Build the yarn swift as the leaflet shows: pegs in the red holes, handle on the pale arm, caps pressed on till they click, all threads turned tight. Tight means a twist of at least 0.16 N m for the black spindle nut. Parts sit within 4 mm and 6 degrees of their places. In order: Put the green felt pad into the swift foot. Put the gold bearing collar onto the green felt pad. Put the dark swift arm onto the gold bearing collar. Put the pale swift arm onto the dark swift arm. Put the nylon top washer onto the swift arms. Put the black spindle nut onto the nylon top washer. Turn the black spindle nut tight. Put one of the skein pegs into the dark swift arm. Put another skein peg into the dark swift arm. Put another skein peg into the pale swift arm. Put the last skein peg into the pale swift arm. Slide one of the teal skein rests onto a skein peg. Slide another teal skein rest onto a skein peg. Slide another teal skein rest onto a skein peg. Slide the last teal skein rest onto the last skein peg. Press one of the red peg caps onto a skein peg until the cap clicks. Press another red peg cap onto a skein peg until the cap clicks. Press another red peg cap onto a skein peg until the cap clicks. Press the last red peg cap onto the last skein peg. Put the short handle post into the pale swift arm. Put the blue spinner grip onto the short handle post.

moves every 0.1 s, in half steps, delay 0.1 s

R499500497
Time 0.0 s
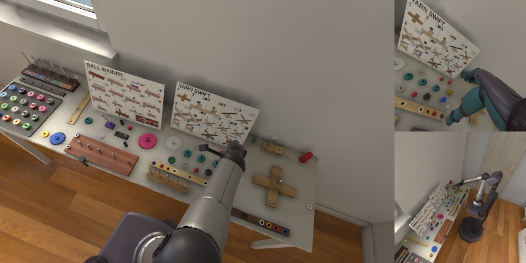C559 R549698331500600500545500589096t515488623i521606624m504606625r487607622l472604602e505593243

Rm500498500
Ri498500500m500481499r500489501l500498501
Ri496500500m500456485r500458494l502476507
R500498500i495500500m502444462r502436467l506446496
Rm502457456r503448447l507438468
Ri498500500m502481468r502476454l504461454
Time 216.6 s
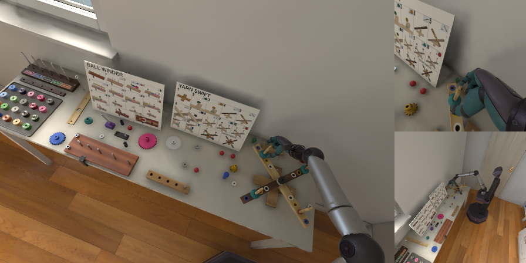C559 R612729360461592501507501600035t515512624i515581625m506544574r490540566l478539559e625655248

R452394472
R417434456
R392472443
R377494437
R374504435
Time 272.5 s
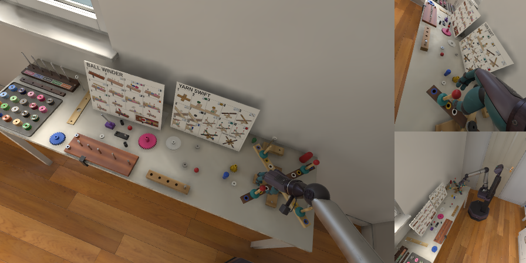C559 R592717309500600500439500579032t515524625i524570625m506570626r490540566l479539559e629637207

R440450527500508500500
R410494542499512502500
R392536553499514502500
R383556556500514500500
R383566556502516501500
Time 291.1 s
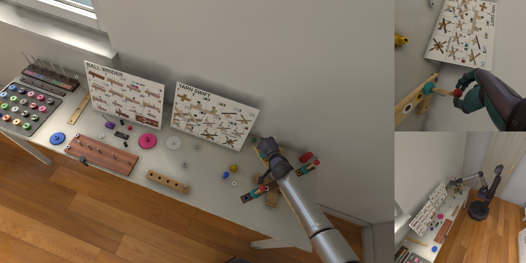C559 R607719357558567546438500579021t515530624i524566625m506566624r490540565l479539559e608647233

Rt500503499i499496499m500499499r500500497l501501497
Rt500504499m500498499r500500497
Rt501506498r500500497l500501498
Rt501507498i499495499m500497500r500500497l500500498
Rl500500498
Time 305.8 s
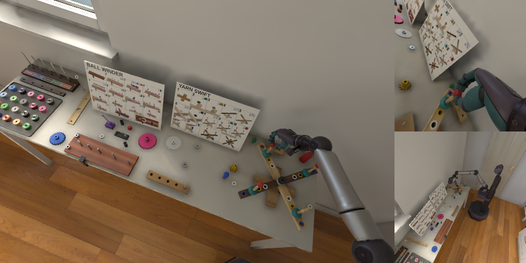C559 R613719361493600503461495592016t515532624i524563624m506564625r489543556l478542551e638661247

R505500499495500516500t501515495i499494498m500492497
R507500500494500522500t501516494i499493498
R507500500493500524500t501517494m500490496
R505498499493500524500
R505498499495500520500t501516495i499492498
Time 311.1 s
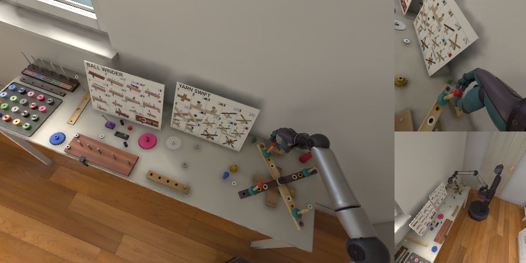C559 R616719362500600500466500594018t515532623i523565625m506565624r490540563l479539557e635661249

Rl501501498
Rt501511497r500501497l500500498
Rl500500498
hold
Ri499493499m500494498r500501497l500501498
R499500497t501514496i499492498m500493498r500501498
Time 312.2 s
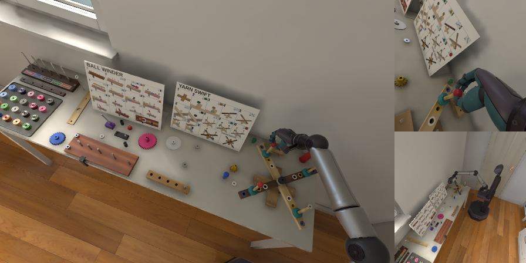C559 R615721362500600500466500594016t515532623i524564625m506564625r490542556l478541551e635661249

R499526502t504533484i497481493m500483492
R500528500t504532485
R500528500
R501526498
hold
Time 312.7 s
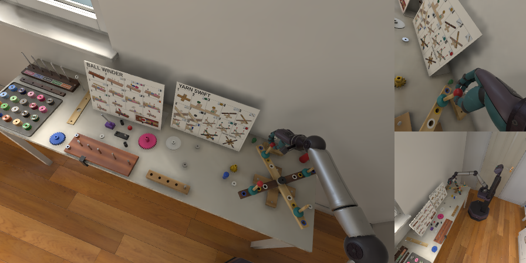C559 R615723363500600501466499594016t515533623i523564625m506564624r490543556l478542551e635662250

hold
hold
hold
hold
hold
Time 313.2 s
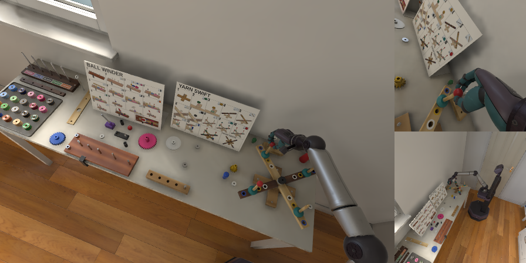C559 R615723363500600501466499594015t515533623i523564625m506564624r490543556l478542551e635663250

R503522495
R504510493t503528488i498484495m499485494
R503496490t503524491i498486496m500487495
R504484489t502520492i498488496m500489496
R504472489t502518494i498489496m500490496
R503464490t501516495i499490497m500491497
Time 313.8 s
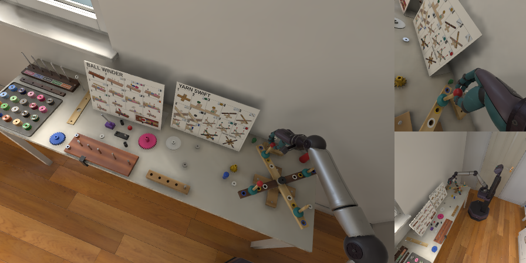C559 R615723362500600500466500594016t515533623i524564625m506564625r490543556l478542551e635662250

R502462492t501515496i499491498m500492498
Rt501514496i499492498m500493498
Ri498493498
Rt501513496i499494498m500494497
R501496498t501511497m500495498
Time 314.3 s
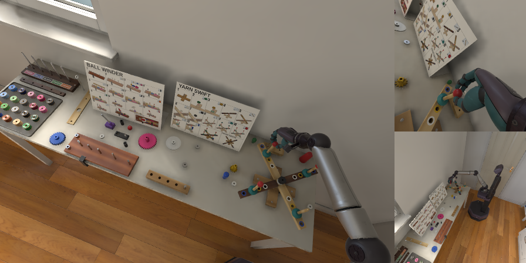C559 R615717361500600500466500594017t515531624i524563625m506564625r490543556l478542551e634661248

Rt501510497i499495499
Rt501511497
hold
hold
R500508496
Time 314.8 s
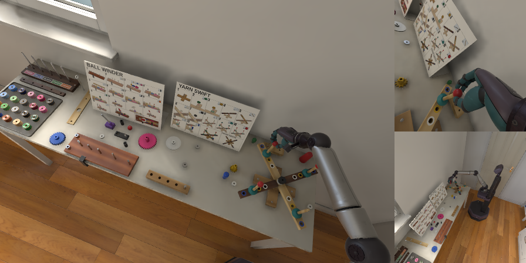C559 R615717362500600500466500594018t515531624i524564626m506564625r490543556l478542551e634661248

R500518496t501508498i499496499m500496499
R500518496t500503499i500499499m500499499
Rt500499500i500501500m500501500
Rt500497500i500503500m500503500
Rt500495500i500505500m500505500
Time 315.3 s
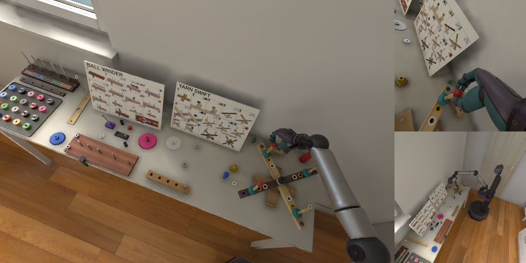C559 R615720361500600500466500594020t515530624i524565626m506565625r490543556l478542551e634661248

Rt500493500i500506500m500507500r500500503l500499504
Rt500495500i500504500m500504500r500499504l500499503
Rr500498507l501498506
Rr500499504l500500503
Ri500499500r499501504l500500503
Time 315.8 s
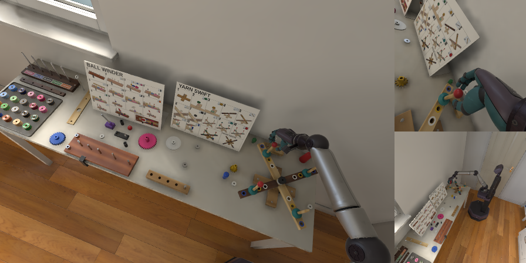C559 R615720361500600500466500594032t515523624i524571626m506571625r490541561l478540555e634661248

Rr500500502l500500502
Rr500500502
hold
Rr500499501l501500501
Rr500499501
R501496498
R501482498r500500501l500499501
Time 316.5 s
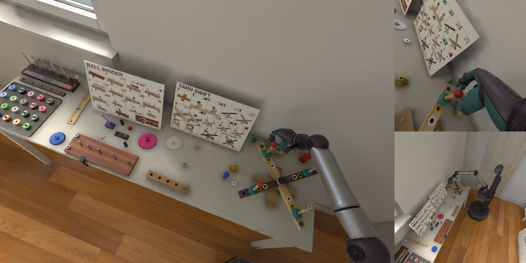C559 R615720361500600500466500594032t515523624i524570626m506571625r490541565l479540559e634661248

R498464496
R482446487
R460440477
R428452460
R402470449
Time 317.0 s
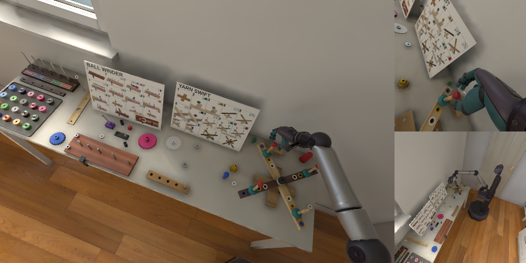C559 R613713360500600500466500594032t515523624i524570626m506571625r490540566l479539560e633659247

R384486441e462460459
R378494435
R378498435
R380498436
R396498443
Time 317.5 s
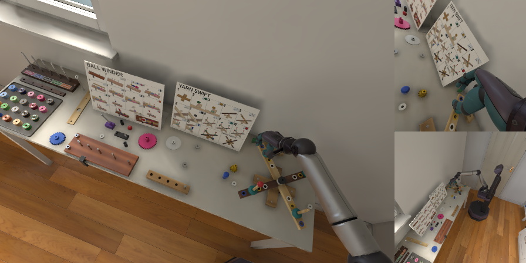C559 R591710350500600500466500594032t515523624i524570626m506571625r490540566l479539560e625651239

R416498453
R447498468
hold
R491498492
hold
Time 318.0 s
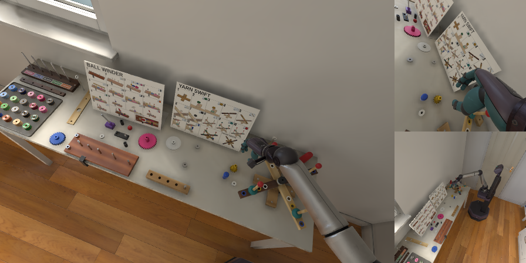C559 R575710342500600500466500594032t515523624i524570626m506571625r490540566l479539560e619647234

hold
hold
B500502500
B500508500
B500517500
B500527500
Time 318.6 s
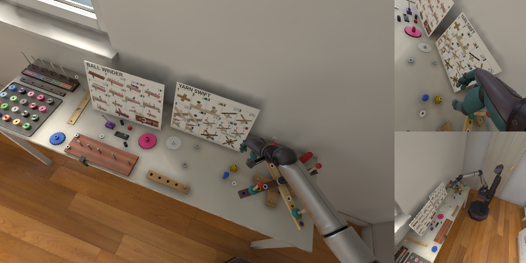C559 R574710342500600500466500594032t515523624i524570626m506571625r490540566l479539560e617647235

B501536500
B501544500
B501550501
B500556501
B500561500
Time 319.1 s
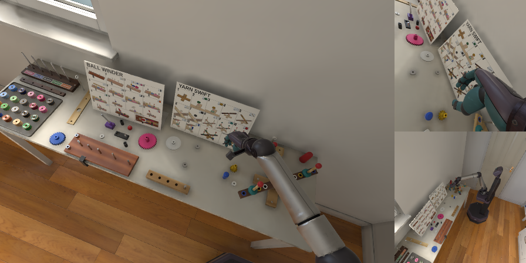C559 R555710349500600500466500594032t515523624i524570626m506571625r490540566l479539560e598648242

B501565500
B501568500
B501569500
B501569500
B501568501
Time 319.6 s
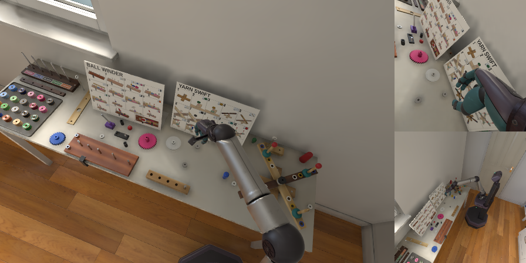C559 R521710362500600500466500594032t515523624i524570626m506571625r490540566l479539560e565648255

B501566501
B501562500
B501557500
B500551500
B500544501
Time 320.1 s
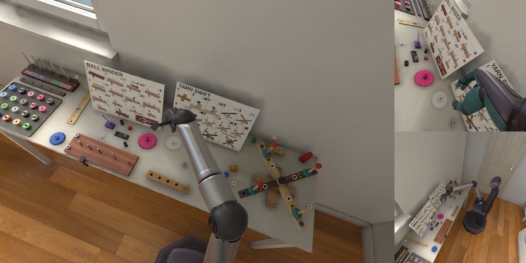C559 R488710374500600500465500594032t515523624i524570626m506571625r490540566l479539560e532647267

B500537500
B501529500
B501520500
B500510500
hold
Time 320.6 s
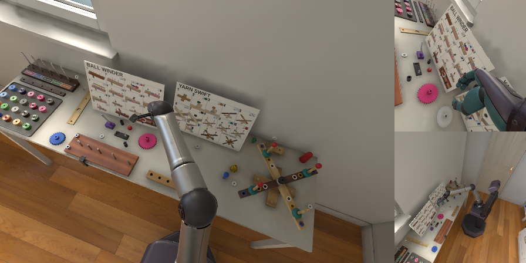C559 R470710381500600500465500594032t515523624i524570626m506571625r490540566l479539560e515647274

hold
hold
hold
hold
hold
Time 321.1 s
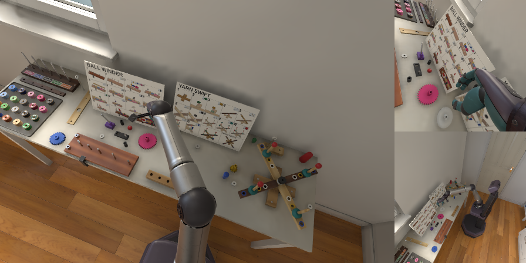C559 R470710381500600500465500594032t515523624i524570626m506571625r490540566l479539560e514647274

hold
R488510505t500503500i500498500m500499500
R471524513500502500500t500507499i499496499m500497499r500500498l500501498
R446544524500506500500t500501500i500499500m500499500r500499500l501500500
R429560534500508500500i500501500r500500501
R414572540500508500500r500500501l500500501
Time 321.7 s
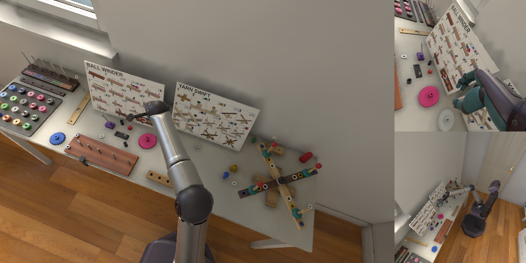C559 R466713383500600499466501594025t515528624i523567625m506569625r490540565l479539559e512649277

R407578543502508501500
R404580545502508501500t500499500
R404582545502510501500
R402584544502510501500
R405588544503510499500
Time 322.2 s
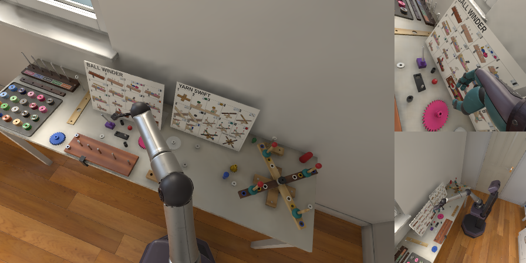C559 R448728392500600499472501596030t515525624i524569625m506570625r490540566l478539560e499661289

R414592540503508499500
R427596533
R450588522502504501500
R473572510
R491544504
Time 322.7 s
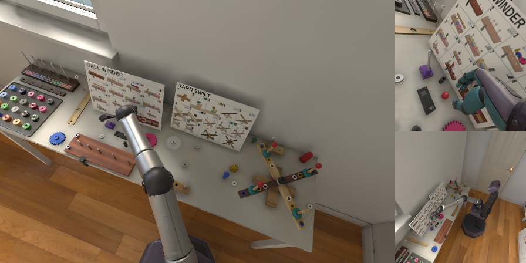C559 R432747400500600500477500597030t515524624i524569625m506570625r490540566l478539560e484679298

R498522499
R501508498500500500500
hold
hold
hold
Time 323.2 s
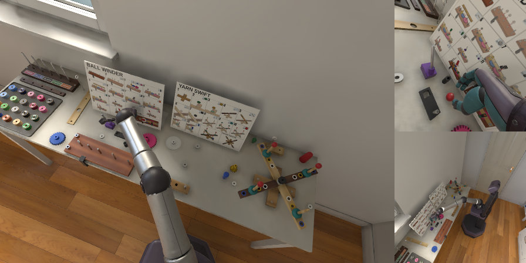C559 R430753401500600500477500597030t515524624i524569625m506570625r490540566l478539560e483682299

R502510497
R502524497
R502536497
R501542498
R502538497
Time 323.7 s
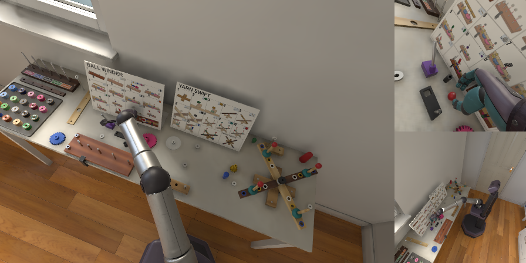C559 R431757401500600500477500597030t515524624i524569625m506570625r490540566l478539560e483683300

R502532497
R502518497
R501508498
R501504498
R501504498
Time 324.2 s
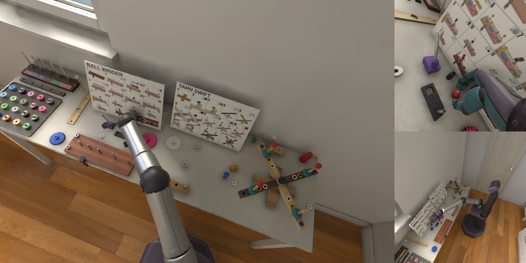C559 R431762401500600500477500597030t515524624i524569625m506570625r490540566l478539560e482685300

R501508498
R501510498
R501508498
hold
hold
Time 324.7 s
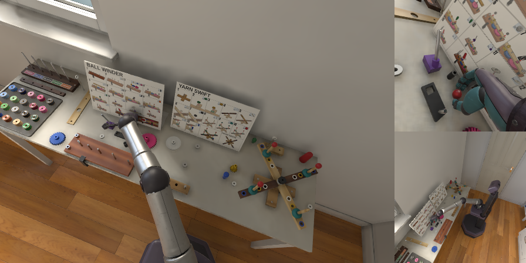C559 R431764401500600500477500597030t515524624i524569625m506570625r490540566l478539560e482686301

Rt500504500i500495500m500495500
hold
Rt500504500i500495500m500495500
Rt500504500i500497500m500496500
Rt500499500i500499500m500499500
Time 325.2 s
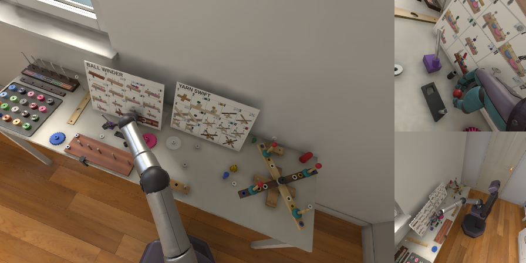C559 R431764401500600500477500597021t515528624i524564626m506564625r490540566l478539560e482686301

Rt500505499i499497499m500498499r500500499l501500499
Rt501509497i499495498m500496498r500500497l501500497
Rt501512497i499494498m500495498
Rt501512497i499494498m500495498r500500497
Rr500500497l501500498
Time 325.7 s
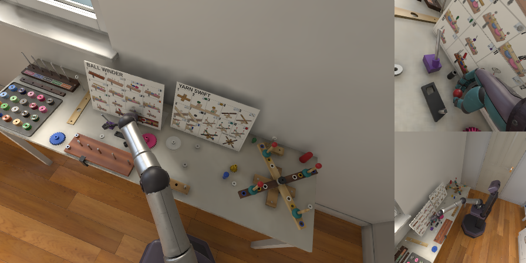C559 R431764401500600500477500597018t515530624i524563625m506563625r490540563l479539557e482686301

Ri499493498m500495498l501500498
Rr500500497l500500498
Rr500500497l500500498
Rt501512497l500500498
Rm499494498r500501497l500501498
R502496497l500501498
R502488497
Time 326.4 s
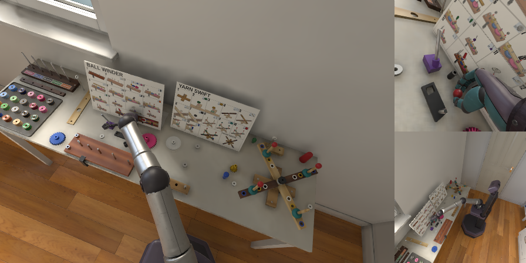C559 R431764401500600500477500597018t515530624i524563625m506563625r491540558l479540553e482686301

R502476497
R501454498r499501499l500501499
R501430498
R509402493
R522384487500502500500r500502499
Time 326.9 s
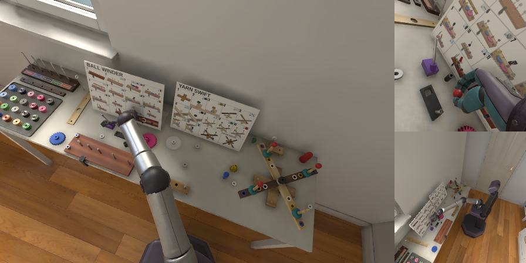C559 R431757401500600500477500597018t515530624i524563625m506562625r490542556l478541551e482684300

R549382473500504500500
R574396458500504500500
R599420442500506500500
R615442435500506500500
R624458432498508499500
